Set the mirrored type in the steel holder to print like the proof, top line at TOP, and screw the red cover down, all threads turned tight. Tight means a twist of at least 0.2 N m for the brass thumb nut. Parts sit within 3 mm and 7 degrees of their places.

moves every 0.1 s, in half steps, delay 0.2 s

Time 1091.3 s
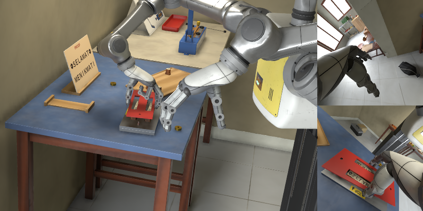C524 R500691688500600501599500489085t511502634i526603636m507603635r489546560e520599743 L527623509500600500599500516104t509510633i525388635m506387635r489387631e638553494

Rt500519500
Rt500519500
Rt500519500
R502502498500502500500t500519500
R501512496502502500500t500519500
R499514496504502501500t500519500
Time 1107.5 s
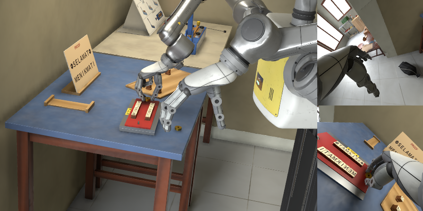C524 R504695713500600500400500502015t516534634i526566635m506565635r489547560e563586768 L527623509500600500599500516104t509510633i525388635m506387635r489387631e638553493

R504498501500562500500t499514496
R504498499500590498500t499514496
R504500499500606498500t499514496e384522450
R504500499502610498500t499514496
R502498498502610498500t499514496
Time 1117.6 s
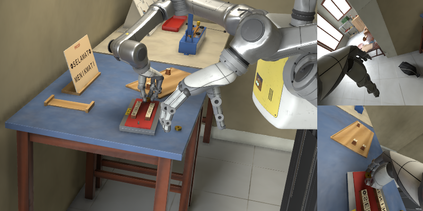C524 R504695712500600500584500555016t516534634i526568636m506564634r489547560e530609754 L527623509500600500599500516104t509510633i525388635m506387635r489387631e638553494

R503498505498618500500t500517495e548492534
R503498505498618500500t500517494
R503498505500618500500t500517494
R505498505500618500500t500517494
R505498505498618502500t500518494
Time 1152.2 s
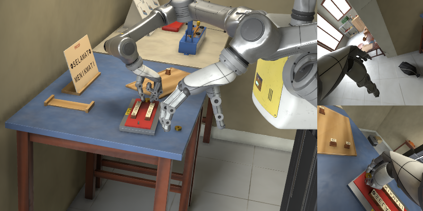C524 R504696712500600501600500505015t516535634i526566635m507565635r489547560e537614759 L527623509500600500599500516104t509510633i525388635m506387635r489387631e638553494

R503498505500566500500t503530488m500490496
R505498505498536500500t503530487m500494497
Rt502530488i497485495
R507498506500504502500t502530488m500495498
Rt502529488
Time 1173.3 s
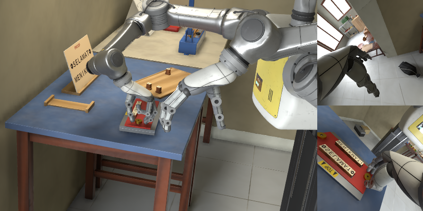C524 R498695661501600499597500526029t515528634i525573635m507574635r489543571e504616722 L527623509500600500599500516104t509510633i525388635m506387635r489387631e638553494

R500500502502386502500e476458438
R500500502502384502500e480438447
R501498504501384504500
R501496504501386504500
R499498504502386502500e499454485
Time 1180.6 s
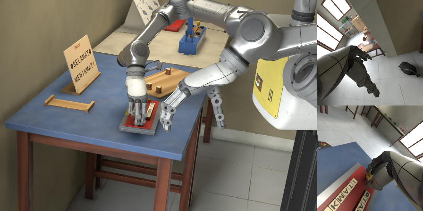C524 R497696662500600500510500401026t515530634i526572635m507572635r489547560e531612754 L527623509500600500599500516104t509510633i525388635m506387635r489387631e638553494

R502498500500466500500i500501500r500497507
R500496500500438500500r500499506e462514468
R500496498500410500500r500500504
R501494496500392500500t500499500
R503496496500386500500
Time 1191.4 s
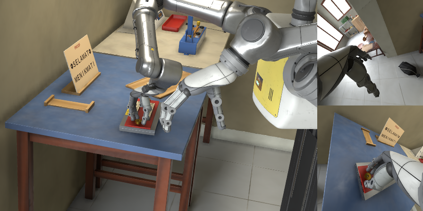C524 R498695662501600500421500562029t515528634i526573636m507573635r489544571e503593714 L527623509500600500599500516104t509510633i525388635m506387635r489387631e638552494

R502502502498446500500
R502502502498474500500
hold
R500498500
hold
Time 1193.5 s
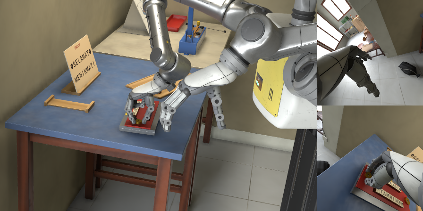C524 R498696662500600500402500519016t516535634i526568636m507567635r489544566e506590720 L527623509500600500599500516104t509510633i525388635m506387635r489387631e638552494

R502500500500608500500t501514496i499491497r500501497e471546443
R502498500500614500500t501516495i498491497m500494498
R502498500502614500500t501517495i498491497r500501498
R500500500500612498500t501517494
R500500500500612500500t501517494r500501499
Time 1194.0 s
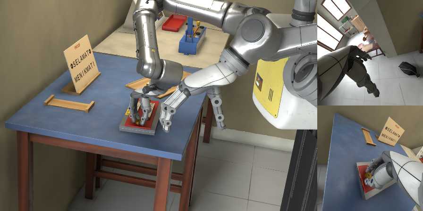C524 R498696662500600500453500588016t516534634i526567636m507566635r489545561e500602709 L527623509500600500599500516104t509510633i525388635m506387635r489387631e638553494

R502500502500614500500t501517494
R502498502500614500500t501517495
R500498502498612500500t501517495
R501500504498612500500t501517495e518524544
R501498504498612500500t501517495
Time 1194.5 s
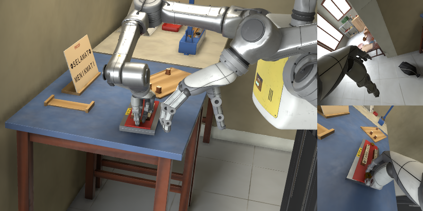C524 R498696661500600501552499586016t516534634i526567636m507566635r489546560e501613713 L527623509500600500599500516104t509510633i525388635m506387635r489387631e638553494

R501498504500614500500t501517494
R501500504500614500500t501518494
R501500504498614502500t501518494
R501498504498614502500t501517495
R503498505498614502500t501518495
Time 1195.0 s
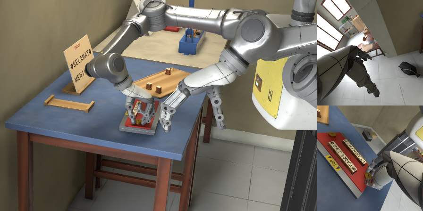C524 R497696661500600501600500501016t516534634i526566636m507565635r489546560e509618729 L527623509500600500599500516104t509510633i525388635m506387635r489387631e638553494

R503500505498614502500t501518495
R503498505498614502500t501518494e571482582
R503498505498612502500t501518494
R505498505498596502500t501518494
R505498503498570502500t501518494
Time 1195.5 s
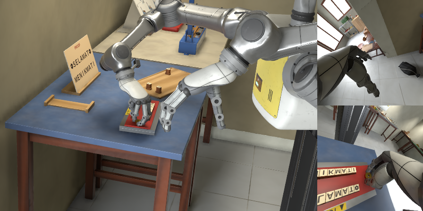C524 R497696662500600501552501414016t516534634i526567636m507566635r489546560e525615749 L527623509500600500599500516104t509510633i525388635m506387635r489387631e638553494

R504498501498540502500t501517494
R504498501498516502500t501517494
Rt501517494
Rt501517495
Rt501516495
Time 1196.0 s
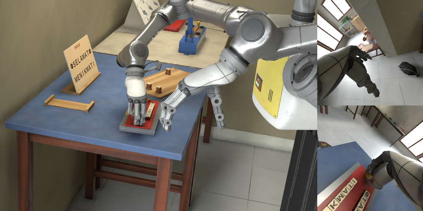C524 R497696662501600500510500400016t516534634i526567636m507566635r489546560e531612754 L527623509500600500599500516104t509510633i525388635m506387635r489387631e638553494

Rt500508498i499496499m500497499
Rt500500499i500501500m500501500
Rt500499500
Ri500501500m500501500
Rt500500499i500501500m500501500
Rt500499500i500502500m500502500
Rt499496500i500505500m500506500r500500501
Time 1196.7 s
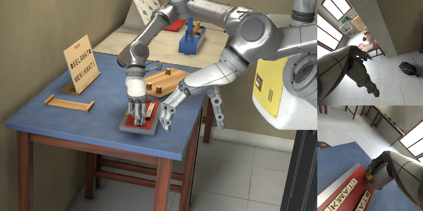C524 R497696662500600500510500400021t515532634i526569636m507568635r489546560e531612754 L527623509500600500599500516104t509510633i525388635m506387635r489387631e638553494

Rm500505500r500498505
Rr500497507
Rr500498507
R502498500500486500500r500499506
R502496500500462500500
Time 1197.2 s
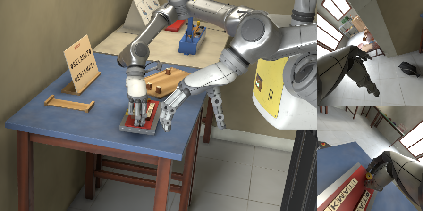C524 R497696662500600500510500401030t515528634i526573636m507573635r489543567e531612754 L527623509500600500599500516104t509510633i525388635m506387635r489387631e638553494

R502496500500434500500r500500502
R500496498502408500500
R501494496502392500500
R501494496500386500500e428510420
R502496498500386500500
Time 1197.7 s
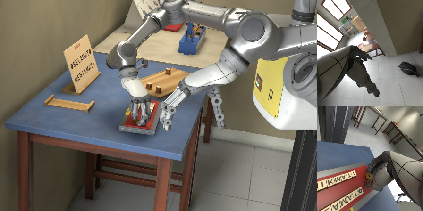C524 R497695662500600500568500427030t515528634i526574636m507573635r489543571e521617745 L527623509500600500599500516104t509510633i525388635m506387635r489387631e638553494

R502496498502386500500
R502498498504386501500
R502498498504386501500
R502498500504388501500
R502498500502386500500e465474430
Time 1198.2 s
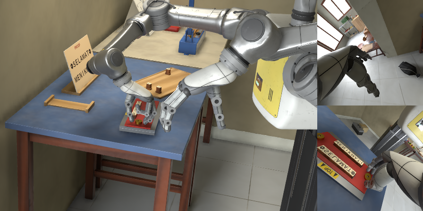C524 R498695662500600499598500521030t515528634i526574636m507573635r489543571e506617725 L527623509500600500599500516104t509510633i525388635m506387635r489387631e638553494

R504498501502386500500
R504498501502386502500e477454442
R502498502502386502500e482444447
R502498502502386502500
R502498502502386500500
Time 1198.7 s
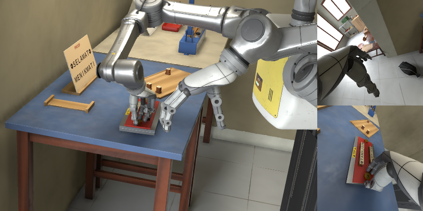C524 R498695662500600499533501594030t515528634i526574636m507573635r489543571e500607710 L527623509500600500599500516104t509510633i525388635m506387635r489387631e638553494

R502498502500386500500e501454494
R503498505500386502500
R503498505500388502500
R502500502500388500500e522468543
R502502502500388500500
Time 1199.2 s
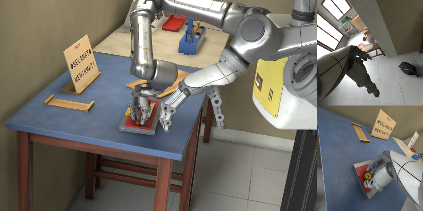C524 R498695662500600500435500576030t515528634i526574636m507573635r489543571e501596710 L527623509500600500599500516104t509510633i525388635m506387635r489387631e638553494

R502504502500404502500
R504502503498432502500
R502500502498462500500
hold
hold
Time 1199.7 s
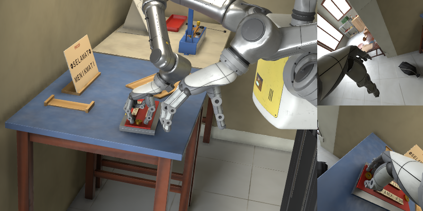C524 R498696662500600501401500513030t515528634i526574636m507573635r489543571e507589722 L527623509500600500599500516104t509510633i525388635m506387635r489387631e638553494

hold
Ri499498500
Rt500503501i499495500m500496500
Rt501506501i500493500m500492500
Rt501509500i500493500m500495500
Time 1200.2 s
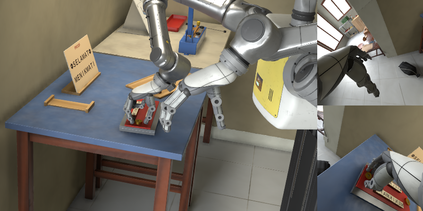C524 R498696662500600500401500512028t515528634i525571636m507573635r489543571e508589723 L527623509500600500599500516104t509510633i525388635m506387635r489387631e638553494

Rt501506500i500498500m500495500
Rt500502499i500497499m500498499
Rt501508497i499493498m500495498r500500499
Rt501515495i499490497m500493497r500500497
Rt502518494i498489496m500491496
Rt501517495r500500497
Rt501517495i498490497r500500497
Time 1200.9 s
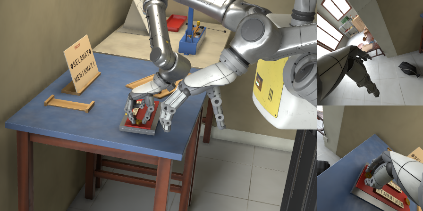C524 R498696662500600500401500512017t516534634i526567636m507567635r489543569e508589723 L527623509500600500599500516104t509510633i525388635m506387635r489387631e638553494

R502498500500514500500t501517495r500500497
R504498501500536500500t501517495r500500497
R502500500500566500500t501517495r500501497e472530456
R502500500500592500500t501517495r500501497
R502500500500608500500t501517495
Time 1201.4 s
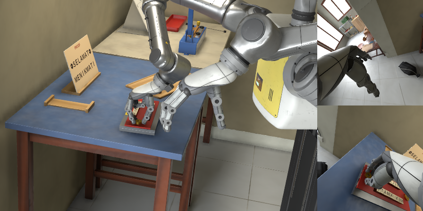C524 R498696662500600500405500530016t516535634i527567636m507566635r489543564e504592718 L527623509500600500599500516104t509510633i525388635m506387635r489387631e638553494

R502500500502614500500t501517495r500501498e475548452
R502500500502614500500t501517495
R502500500500614500500t501517495m499494498r500502499
R502500500500612500500t501517495
R502500500500612498500t501517495
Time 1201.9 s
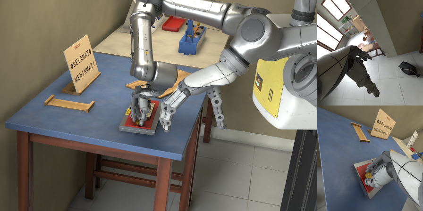C524 R498696662500600500472500596016t516534634i527567636m507566635r489545561e499605709 L527623509500600500599500516104t509510633i525388635m506387635r489387631e638553494

R502500502500612500500t501517494
R502500502498612500500t501517494i497489496e512528533
R502500502498612500500t501517494
R502500502498612500500t501517495
R502500502498612502500t501517495
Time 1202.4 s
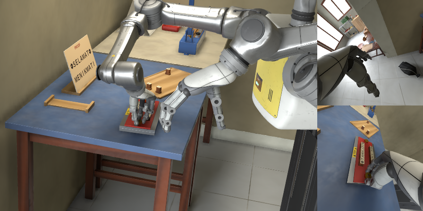C524 R498696661500600501568500573015t516534634i526567636m506565635r489546561e501614715 L527623509500600500599500515104t509510633i525388635m506387635r489387631e638553494

R501500504500612502500t501517495i498490497
R503500505498612500500t501518494
R502500502498614500500t501518494
R504500503498614502500t501518494
R503500505498612502500t501518495
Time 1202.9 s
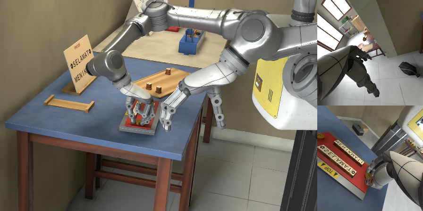C524 R497696662500600501598500480015t516534634i526566636m506564635r489546561e511619733 L527623509500600500599500516104t509510633i525388635m506387635r489387631e638553494

R504500503498612502500t501518494e570482579
R504500503500614502500t501518494
R504500503498596502500t501518494
R504500503497568504500t501518494
R504498501497540504500t501518495
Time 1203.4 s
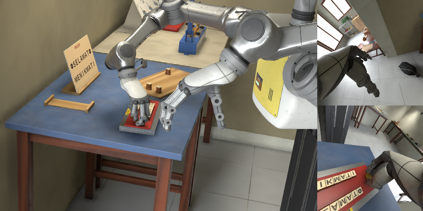C524 R497696662501600501534501406015t516534634i526566636m506565635r489546561e527614752 L527623509500600500599500516104t509510633i525388635m506387635r489387631e638552494

Rt501517495
Rt501517495
Rt501517495
R504500501t500516495
R504500501500500500500t500508498i499495499m500498499
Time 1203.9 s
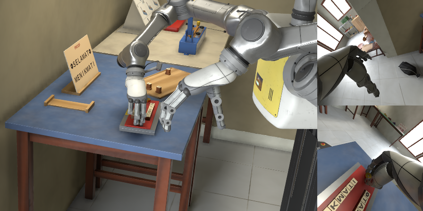C524 R497696662500600500510500401015t516534634i526566636m506565635r489546561e531612754 L527623509500600500599500516104t509510633i525388635m506387635r489387631e638553494

Rt500499500i501500500m500499500
Ri500501500m500501500
hold
Rt500499500i499501500m500501500
Ri500502500m500502500
Rt499495500i500507500m500506500r500499501
Rt499494500i500508500m501508500r500498505
Rt499494500i499507499r500497507
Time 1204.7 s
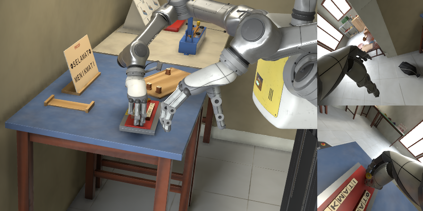C524 R497696662500600500510500400022t515532634i526570636m506569635r489546561e531612754 L527623509500600500599500516104t509510633i525388635m506387635r489387631e638553494

Rt499495500m501502500r500498507
R500498500500486500500i499500500m500499500r500499505
R500498500500464500500i500497500r500500503
R500496500500436500500t500501500r500500502
R500494500500410500500t500503500
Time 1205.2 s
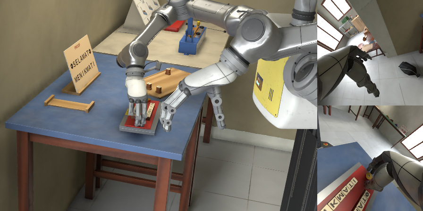C524 R497696662500600500522500402033t514525634i525575635m507573635r489543570e529613753 L527623509500600500599500516104t509510633i525388635m506387635r489387631e638553494

R502492498500396500500
R503492496500390500500
R503494496502390500500e431502417
R502496498502390500500
R502496498502392500500
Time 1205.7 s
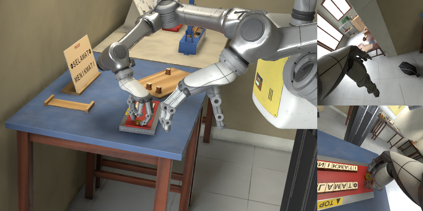C524 R498695662500600499590500457030t515528634i525573635m507573635r489543571e514618738 L527623509500600500599500516104t509510633i525388635m506387635r489387631e638553494

R502498498502392500500
R502498500502390500500
R502498500502390502500
R502498500502390502500e470470437
R502498500504390503500
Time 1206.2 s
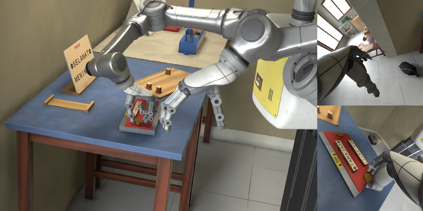C524 R498695662500600499585500552029t515528634i525573635m507573635r489543571e503616719 L527623509500600500599500516104t509510633i525388635m506387635r489387631e638553494

R502498500504390503500e479444445
R504498503502392500500
R504496503502392500500
R504498503500390500500e499462484
R502498502500392500500
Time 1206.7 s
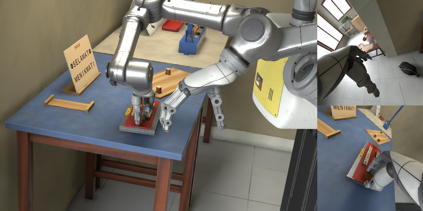C524 R498695662500600500503500600029t515528634i525573635m507573635r489543571e499604708 L527623509500600500599500516104t509510633i525388635m506387635r489387631e638552494

R501498504500392500500
R502498502500392502500
R504498503500392502500
R501498504500392500500
R501500504498392500500
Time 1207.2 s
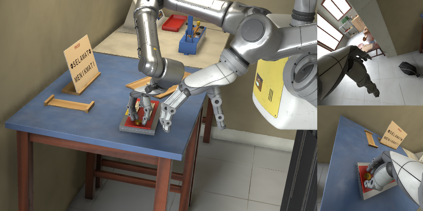C524 R498695662500600500418500557029t515528634i525573635m507573635r489543571e502593713 L527623509500600500599500516104t509510633i525388635m506387635r489387631e638553494

R501502504498394500500
R502504502498392500500
R502504502498408500500e556480577
R501502504498434502500e548502567
R501500504496464499500e532510543
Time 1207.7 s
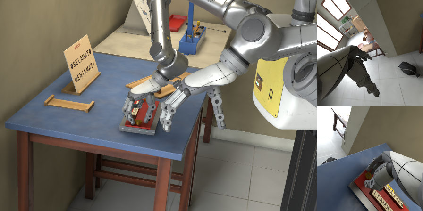C524 R498696662500600501406501466029t515528634i525573635m507573635r489543571e515584732 L527623509500600500599500516104t509510633i525388635m506387635r489387631e638553494

R500500502496486499500
R498500500498498500500
hold
hold
Rt500501500
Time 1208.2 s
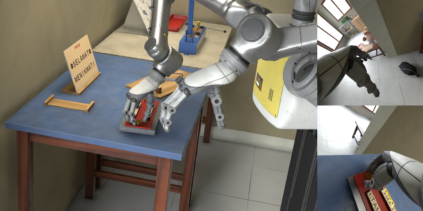C524 R498696662500600500413500450030t515528634i525573635m507573635r489543571e519585738 L527623509500600500599500516104t509510633i525388635m506387635r489387631e638553494

Rt500502500m500498500
Rt501505500i500496500m500495500
Rt501509500i500492500m500492500
Rt501505500i500490500m500495500
R502500502t501505500i500499500m500498500
Rt500505498i500499499m500498499
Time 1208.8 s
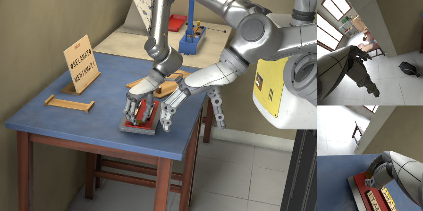C524 R498696662500600500413500451019t516533635i526568636m507567636r489543571e519585738 L527623509500600500599500516104t509510633i525388635m506387635r489387631e638553494

Rt501511497i499497499m500495498r500501498
Rt501516495i499492498m500492497r500500497
Rt501511497i499494498m500494497r500500497
Rt501511497i499493498m500494498r500500497
R502500500500506500500t501511497r500500497
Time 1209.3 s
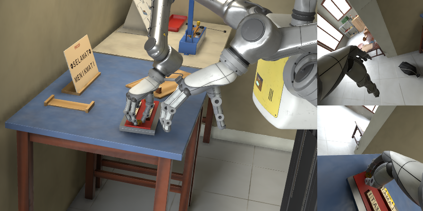C524 R498696662500600500413500451016t516535634i526568635m507567635r489543568e519585738 L527623509500600500599500516104t509510633i525388635m506387635r489387631e638553494

R502500500500524500500t501511497r500500497
R504500501500546500500t501511497r500501497
R502500500500572500500t501513496m499493497r500501497
R502500500500592500500t501515496i498492498m499492497r500501497e447548440
R504500499502600500500t501517495
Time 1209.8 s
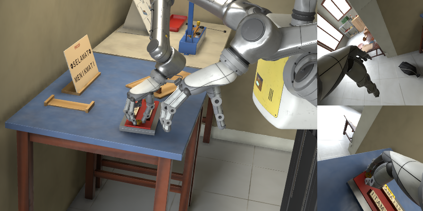C524 R498696662501600500402500480016t516535634i526568635m507566635r489544563e515590735 L527623509500600500599500516104t509510633i525388635m506387635r489387631e638553494

R502500498502602500500t501517495r500501498
R502500500502602500500t501516495i499491497
R502500500502602500500t501516495r499502499e462546433
R502500500502602500500t501516495
R502500500502602500500t501517495e477524451
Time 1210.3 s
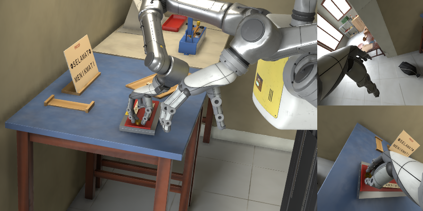C524 R498696662500600499424501565016t516535634i526568635m506566635r489546560e503603718 L527623509500600500599500516104t509510633i525388635m506387635r489387631e638553494

R502500500502602498500t501516495e481502451
R502500500502596498500t501516495e487502463
R502500502500574500500t501516495
R502500502500548500500t501516495
R502500502500524500500t501516495
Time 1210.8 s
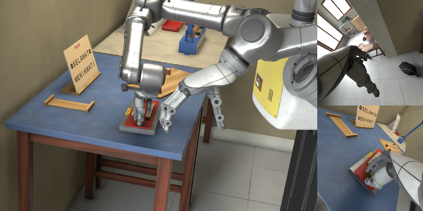C524 R498696662500600500499500600016t516535634i526568635m506566635r488547560e499607709 L527623509500600500599500516104t509510633i525388635m506387635r489387631e638553494

R502500502500508500500t501517495
Rt501517495
Rt501517495
R502500502500504500500t502521493i498490497m500491496
R502500502500526500500t503529488i497486495m500487494
